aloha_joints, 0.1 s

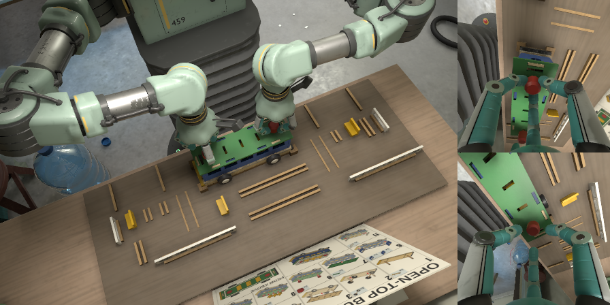R joints 105 30 -107 127 -111 89 -51, 375 -101 168, 0 0 -100, 49 -87 -1, 46, tips 0 -31 147, 27 16 147, -27 15 146. L joints 88 28 -92 125 -128 107 101, 378 85 135, 0 0 -100, 78 63 0, 21, tips 0 17 146, 17 -10 146, -16 -10 146. Torso joints 433. Base. Camera 781 -131 914, -44 9 -89, 38 92 -9
[1.529, 0.494, -1.612, 2.180, -2.234, 1.874, 1.766, 0.15, 0.000, 0.017, 0.146, 0.017, -0.010, 0.146, -0.016, -0.010, 0.146, 1.834, 0.516, -1.865, 2.213, -1.936, 1.551, -0.888, 0.32, 0.000, -0.031, 0.147, 0.027, 0.016, 0.147, -0.027, 0.015, 0.146, 0.433, 0.000, 0.000, 0.000]

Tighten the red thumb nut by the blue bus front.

[1.528, 0.495, -1.614, 2.179, -2.236, 1.873, 1.765, 0.04, 0.000, 0.008, 0.142, 0.003, -0.001, 0.140, -0.003, -0.003, 0.140, 1.807, 0.507, -1.888, 2.210, -1.973, 1.538, -0.870, 0.33, 0.000, -0.031, 0.147, 0.027, 0.015, 0.147, -0.027, 0.016, 0.147, 0.433, 0.000, 0.000, 0.000]
